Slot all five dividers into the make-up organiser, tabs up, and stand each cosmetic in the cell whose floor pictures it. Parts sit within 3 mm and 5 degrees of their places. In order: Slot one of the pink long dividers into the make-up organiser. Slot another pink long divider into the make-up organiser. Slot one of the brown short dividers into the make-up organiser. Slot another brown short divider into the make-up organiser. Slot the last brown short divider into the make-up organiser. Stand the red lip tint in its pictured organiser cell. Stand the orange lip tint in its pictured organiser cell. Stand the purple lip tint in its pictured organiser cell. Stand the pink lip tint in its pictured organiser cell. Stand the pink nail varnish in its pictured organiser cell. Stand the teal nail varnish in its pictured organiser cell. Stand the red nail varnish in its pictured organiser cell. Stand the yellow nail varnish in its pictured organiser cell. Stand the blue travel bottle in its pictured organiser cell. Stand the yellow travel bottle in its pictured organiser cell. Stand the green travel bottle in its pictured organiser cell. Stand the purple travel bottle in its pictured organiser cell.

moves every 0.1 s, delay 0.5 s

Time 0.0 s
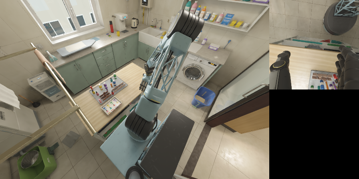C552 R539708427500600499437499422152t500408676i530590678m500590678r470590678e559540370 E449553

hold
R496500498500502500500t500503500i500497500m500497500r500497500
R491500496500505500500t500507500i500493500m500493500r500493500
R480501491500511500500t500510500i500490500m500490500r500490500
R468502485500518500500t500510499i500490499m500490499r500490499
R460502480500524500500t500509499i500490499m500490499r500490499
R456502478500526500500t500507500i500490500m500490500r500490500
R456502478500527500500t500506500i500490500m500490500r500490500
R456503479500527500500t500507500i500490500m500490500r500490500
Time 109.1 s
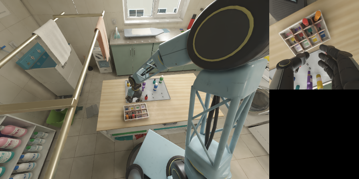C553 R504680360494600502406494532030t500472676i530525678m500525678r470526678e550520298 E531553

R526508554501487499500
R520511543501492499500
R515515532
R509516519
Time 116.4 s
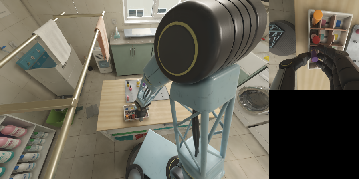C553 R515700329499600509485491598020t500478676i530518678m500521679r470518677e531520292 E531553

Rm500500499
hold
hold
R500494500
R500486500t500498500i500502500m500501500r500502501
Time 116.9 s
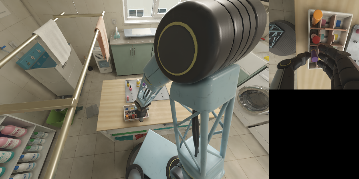C553 R515700329499600509485491598026t500475676i530522678m500524679r470522677e531520292 E531553

R500473500
R498465503500501500500m500501500
R490463517499502500500r500501500
R481468532499504499500
R470478548498506499500
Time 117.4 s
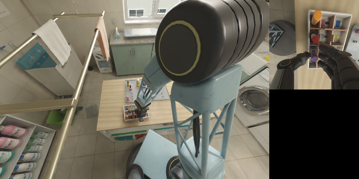C553 R515699329499600509485491598027t500474676i530524678m500524678r470523678e532519291 E531553

R463487557498507500500
R461496562498507500500e477521532
R462501563499507500500
R464505557499506500500
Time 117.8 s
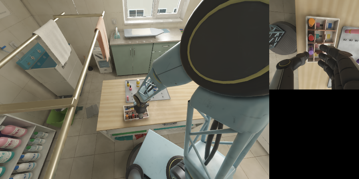C553 R514686332498600509486490599030t500472676i530526678m500525678r470525678e538513282 E531553

R469509550500505500500
R478515538500503501500
R484519525
R492518512
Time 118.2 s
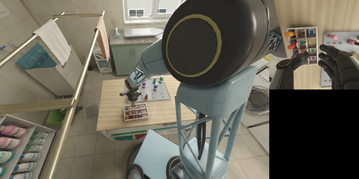C553 R498680356500600506496494600030t500472676i530526678m500525678r470525678e534517288 E531553

R498514504
R500507500
R501503499501500500500
hold
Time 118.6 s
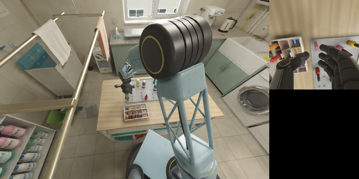C553 R487683373501600504502496600030t500472676i530526678m500525678r470525678e525528302 E531553

hold
hold
R500506500
R500513500
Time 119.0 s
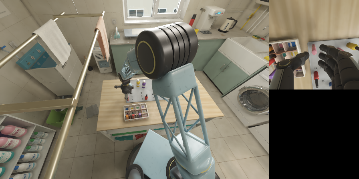C553 R485689376500600505502495600030t500472676i530526678m500525678r470525678e522533306 E531553

R500521500
R500523500t500502500i500498500m500498500r500498500
R500519500t500505500i500495500m500495500r500495500
R500513500t500505500r500495500
R500506500t500505500i500495500m500495500r500494500
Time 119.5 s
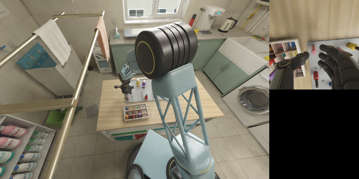C553 R485690376500600505502495600030t500472676i530526678m500525678r470525678e522533306 E531553

Rt500505500i500495500m500495500r500495500
Rt500502500i500499500m500499500r500499500
Rt500504498i500499499m500499499r500499499
Rm500498499
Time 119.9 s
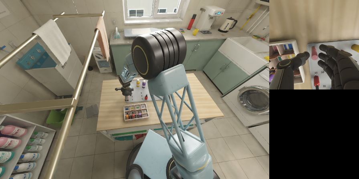C553 R485699376500600505502495600026t500474676i530524678m500523678r470524678e519538311 E531553

Rt500504499i500498500m500496499r500498500
Rm500495499r500498500
R501496500
R501491500
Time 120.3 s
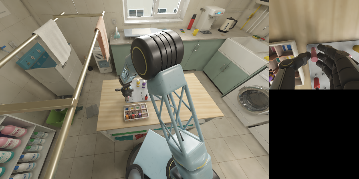C553 R485700376500600505502495600018t500478676i530519678m500520678r470518678e519538311 E531553

R500481500
R500469499
R505460495500501500500
R514458486500504500500
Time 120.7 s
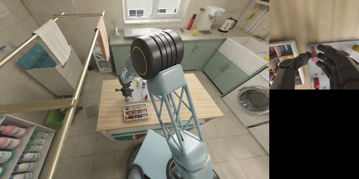C553 R485700376500600505502495600017t500480676i530517678m500520678r470517678e519538311 E531553

R525463474501507500500
R536472462501510500500
R545482453501511500500
R549490449501512499500
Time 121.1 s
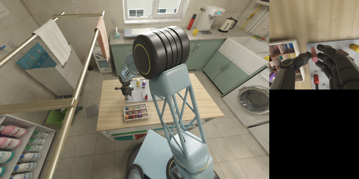C553 R485693376500600505502495600017t500480676i530517678m500520678r470516678e521534308 E531553

R549496448501512499500
R549501448500513499500
R547505452500512499500
R542508457500509499500
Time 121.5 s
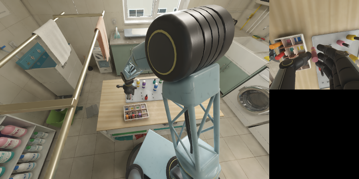C553 R494679367500600507511493599017t500480676i530517678m500520678r470516678e529522294 E531553

R532513466500505499500
R522518476
R513519487
R505516495
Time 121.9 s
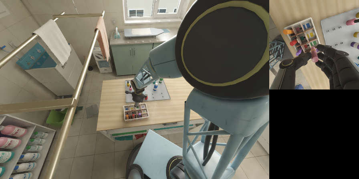C553 R511676349502600509525491596017t500480676i530517678m500520678r470516678e538512279 E531553

R501510499500501500500
hold
hold
hold
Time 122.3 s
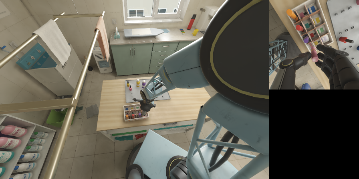C553 R528681333503600509536490593017t500480676i530517678m500520678r470516678e541510274 E531553

R500500500
hold
hold
hold
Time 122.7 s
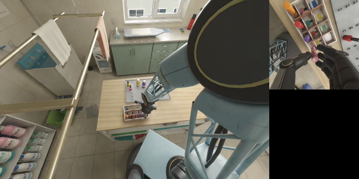C553 R529686331503600509537490593017t500480676i530517678m500520678r470516678e540511278 E531553

R500504500
R500510500
R500518500
R500523500
R500524500
R500522500
R500516500
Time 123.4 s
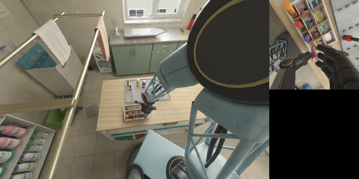C553 R529686331503600509537490593017t500480676i530517678m500520678r470516678e539512279 E531553

R500510499
R500505500
R500503499t500502500
R500501500t500501500m500499500
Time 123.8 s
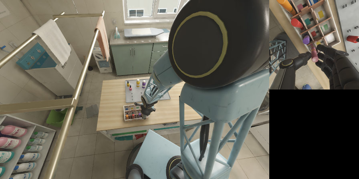C553 R529695331504600509537491593017t500480676i530517678m500520678r470516678e535516287 E531553

Rt500499500m500501500
Ri500501500r500501500
Rt500499500i500502500m500501500r500502500
Rt500498500m500501500
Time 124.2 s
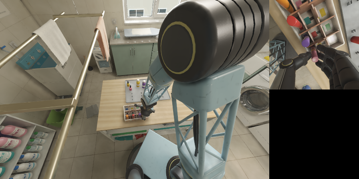C553 R529700331504600509537490593017t500480676i530517678m500520678r470516678e532520292 E531553

Rt500496500i500504500m500503500r500504500
Rt500496500i500504500m500504500r500504500
Ri500505500m500502500r500505500
Rr500504500
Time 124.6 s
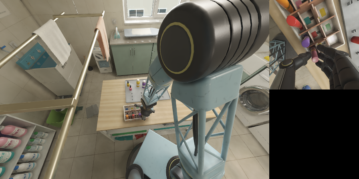C553 R529700331503600509537490593020t500479676i530518678m500522679r470517678e532520292 E531553

hold
Rm500499499
hold
hold
R500495500
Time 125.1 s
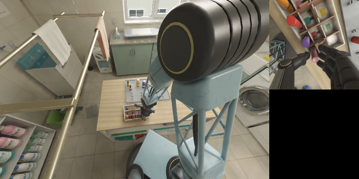C553 R529700331503600509537490593027t500475676i530522678m500525679r470521678e532520292 E531553

R500488500t500501499i500499500m500499500r500499500
R500476500t500503499
R500468502t500504499
R495464512500501500500t500501500m500501500r500501500
R489467525499503500500t500499500i500499500m500499500r500500501
R481475542499505500500
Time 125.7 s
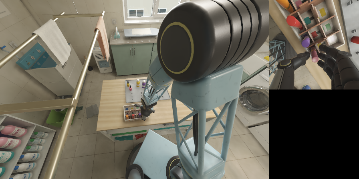C553 R529699331503600509537490593026t500474676i530524678m500524678r470524678e533519292 E531553

R476483554500507500500m500499500r500499500
R472491561500508500500
R471496563500509500500
R471499564500509500500
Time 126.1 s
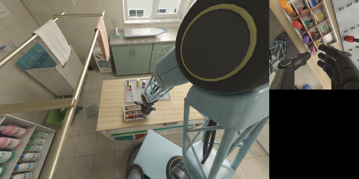C553 R528688333503600509537490592023t500477675i530523678m500523678r470523678e538513281 E531553

R472500563500509500500
R472500563501509500500
R472501563501509500500
R472503562501508500500
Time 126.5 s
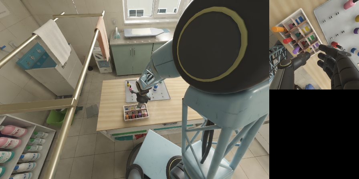C553 R519680352504600508545491589023t500476675i530522678m500522678r470523678e535515284 E531553

R473505560501508501500
R476508553501506501500
R480510545501504501500
R485514534
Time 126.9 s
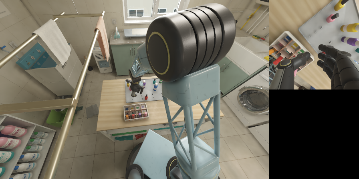C553 R509680375505600506555492583024t500475675i530522678m500522678r470522678e526525298 E531553

R490516524
R495515512
R499511503
R500505500
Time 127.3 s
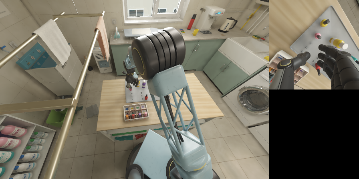C553 R496681402506600505565492576024t500475675i530522678m500522678r470522678e518539312 E531553

R501502499501500500500
hold
R500500499
hold
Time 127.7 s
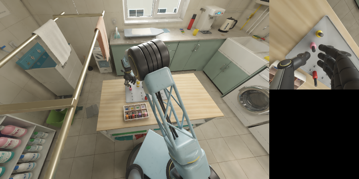C553 R491688412506600505566492575024t500475675i530522678m500522678r470522678e515549320 E531553

hold
R500506500
R499513500
R499521500
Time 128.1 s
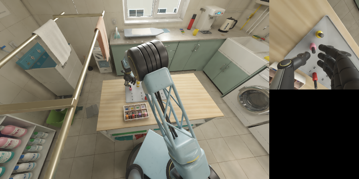C553 R491689412506600506566492575024t500475675i530522678m500522678r470522678e514550320 E531553

R499523500t500501500i500499500m500499500r500498500
R500519500t500504500i500496500m500496500r500495500
R501513500
R500506500t500504500i500496500m500496500r500495500
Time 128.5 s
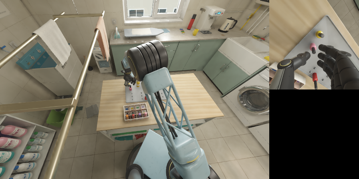C553 R491691412506600506566491575024t500475675i530522678m500522678r470522678e514550320 E531553

Rt500504500i500496500m500496500r500495500
Rt500504500i500496500m500496500
Rt500504500i500496500m500501500
Rt500501500i500501500m500499500
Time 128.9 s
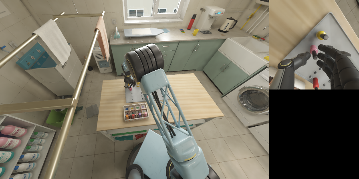C553 R491699412506600506566492575020t500477675i530520678m500520678r470519678e513554323 E531553

Rt500501499i500501500m500498499
Rt500502499i500499500m500495499r500498500
R501496500t500503499
R501490500
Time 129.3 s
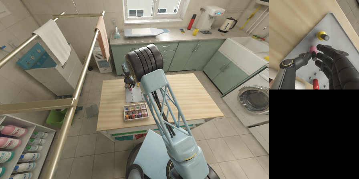C553 R491700412506600506566491575013t500481676i530516678m500517678r470514678e512555324 E531553

R500479500
R500467500
R500459495e502478482
R500457486500501500500
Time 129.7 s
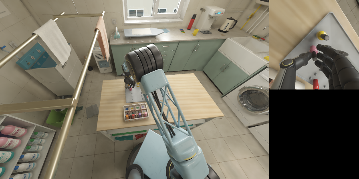C553 R491700412506600506566491575013t500481675i530515678m500518678r470513678e512555324 E531553

R498463470500502500500
R496472452500504499500
R495482437500505499500
R494490429500505499500
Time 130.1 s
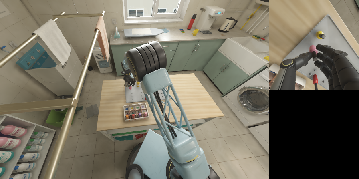C553 R491690412506600507566491575013t500482675i530514678m500518678r470512678e514551321 E531553

R494496427500505499500
R494499427500505499500
R494501427499505499500
R494503427499505500500
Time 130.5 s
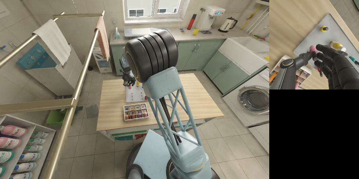C553 R490677398506600507569491572013t500482675i530514678m500518679r470512678e514539309 E531553

R495506432499505500500
R495508438499504499500
R496512451499503499500
R497517465
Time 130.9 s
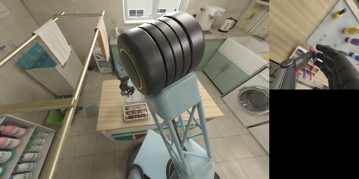C553 R488675369507599508573489567013t500482675i530514678m500518679r470512678e514526290 E531553

R499519480
R499516491
R500510498
hold
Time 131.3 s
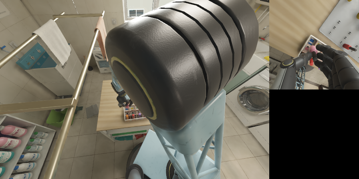C553 R486678343508599507577489562013t500482675i530514678m500518679r470512678e514519275 E531553

hold
hold
hold
hold
